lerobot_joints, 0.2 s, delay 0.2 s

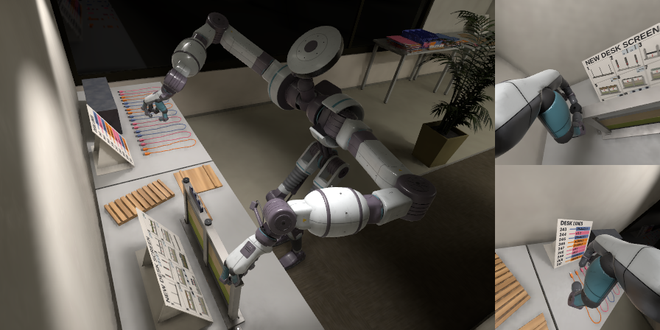R joints -22 135 45 107 -103 80 -71, 756 -328 354, 0 0 -100, 61 -79 0, 24, tips 24 27 134, 25 89 135, 9 54 92. L joints 132 79 -105 98 70 -59 39, 744 578 289, 0 0 -100, -97 -25 0, 10, tips 25 -36 132, 26 -78 135, 9 -55 79. Torso joints 440. Base. Camera 1017 1007 1150, -41 -66 -63, -88 46 8
{"right_j1.pos": -21.7, "right_j2.pos": 134.5, "right_j3.pos": 45.3, "right_j4.pos": 107.3, "right_j5.pos": -103.3, "right_j6.pos": 80.1, "right_j7.pos": -71.5, "right_grip.pos": 20, "right_thumb_x.pos": 23.7, "right_thumb_y.pos": 27.1, "right_thumb_z.pos": 133.7, "right_index_x.pos": 24.9, "right_index_y.pos": 88.9, "right_index_z.pos": 135.1, "right_middle_x.pos": 8.7, "right_middle_y.pos": 54.5, "right_middle_z.pos": 92.3, "left_j1.pos": 132.1, "left_j2.pos": 78.8, "left_j3.pos": -105.1, "left_j4.pos": 97.7, "left_j5.pos": 70.1, "left_j6.pos": -59.1, "left_j7.pos": 39.4, "left_grip.pos": 8, "left_thumb_x.pos": 24.6, "left_thumb_y.pos": -36.1, "left_thumb_z.pos": 132.5, "left_index_x.pos": 26.5, "left_index_y.pos": -77.8, "left_index_z.pos": 134.6, "left_middle_x.pos": 8.8, "left_middle_y.pos": -54.9, "left_middle_z.pos": 78.9, "t1.pos": 439.7, "forward.pos": 0.0, "left.pos": 0.0, "turn_left.pos": 0.0}

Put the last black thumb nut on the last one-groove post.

{"right_j1.pos": -21.7, "right_j2.pos": 134.6, "right_j3.pos": 45.3, "right_j4.pos": 107.2, "right_j5.pos": -103.2, "right_j6.pos": 80.0, "right_j7.pos": -71.5, "right_grip.pos": 21, "right_thumb_x.pos": 23.7, "right_thumb_y.pos": 27.2, "right_thumb_z.pos": 133.7, "right_index_x.pos": 24.8, "right_index_y.pos": 88.8, "right_index_z.pos": 135.1, "right_middle_x.pos": 8.7, "right_middle_y.pos": 54.7, "right_middle_z.pos": 92.1, "left_j1.pos": 130.9, "left_j2.pos": 78.7, "left_j3.pos": -105.2, "left_j4.pos": 97.7, "left_j5.pos": 69.4, "left_j6.pos": -58.0, "left_j7.pos": 40.1, "left_grip.pos": 0, "left_thumb_x.pos": 24.7, "left_thumb_y.pos": -39.4, "left_thumb_z.pos": 131.4, "left_index_x.pos": 26.8, "left_index_y.pos": -73.6, "left_index_z.pos": 133.0, "left_middle_x.pos": 8.8, "left_middle_y.pos": -54.4, "left_middle_z.pos": 79.6, "t1.pos": 439.7, "forward.pos": 0.1, "left.pos": 0.0, "turn_left.pos": 0.0}
